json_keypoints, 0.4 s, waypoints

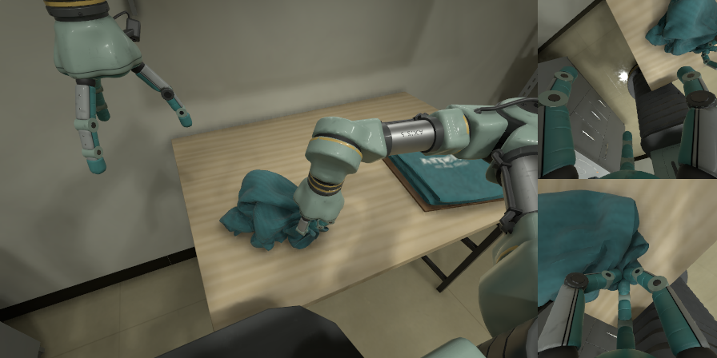R 387 -247 86, 13 0 -99, -99 0 -13, 6, tips 0 -17 143, 8 -3 147, -7 -2 146. L 496 32 336, 0 0 -100, 0 -100 0, 142, tips 0 82 147, 71 -41 147, -71 -41 147. Base. Head -22 42. Camera 103 -34 548, 68 -28 -68, -38 -92 0
{"right": {"points": [372.3, -247.5, 205.3, 400.3, -247.1, 87.9, 374.3, -247.1, 84.6], "thumb": [0.0, -17.4, 143.0], "index": [7.9, -2.9, 146.8], "middle": [-7.3, -2.0, 146.4]}, "left": {"points": [496.3, 31.4, 456.5, 496.1, -49.5, 336.3, 496.0, 112.6, 336.6], "thumb": [0.0, 82.0, 146.6], "index": [71.1, -41.1, 146.5], "middle": [-71.1, -41.0, 146.5]}, "base": [0.0, 0.0, 0.000], "head": [-0.391, 0.741]}

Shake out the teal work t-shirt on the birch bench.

{"right": {"points": [369.2, -244.4, 248.0, 419.2, -244.1, 134.9, 360.2, -244.0, 124.6], "thumb": [0.0, 6.2, 128.7], "index": [-34.7, -19.9, 105.3], "middle": [32.4, -19.3, 106.9]}, "left": {"points": [496.0, 31.5, 456.4, 496.0, -49.5, 336.3, 495.9, 112.6, 336.4]}}
